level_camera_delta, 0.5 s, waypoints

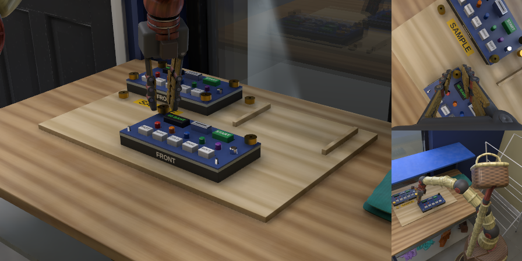R -88 510 1255, -7 97 23, 95 0 32, 29. Base. Camera 589, -1 42 91, 100 3 0

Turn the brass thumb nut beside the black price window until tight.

R501486497503421481499 B500500501
